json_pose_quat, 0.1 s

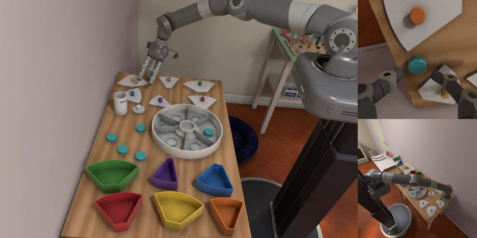R 727 -425 49, 22 -1 -97, 14 99 2, 48, tips 0 -37 176, 30 122 159, 0 35 178, -30 122 159. Camera 493 829 812, 4 -76 -65, -99 -13 9
{"arm": {"position": [0.727, -0.425, 0.049], "rotation": [0.113, 0.071, 0.991, 0.003], "gripper": 0.048, "thumb": [0.000, -0.037, 0.176], "index": [0.030, 0.122, 0.159], "middle": [0.000, 0.035, 0.178], "ring": [-0.030, 0.122, 0.159]}}

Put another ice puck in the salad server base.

{"arm": {"position": [0.727, -0.425, 0.048], "rotation": [0.113, 0.072, 0.991, 0.002], "index": [0.030, 0.125, 0.156], "ring": [-0.030, 0.125, 0.156]}}
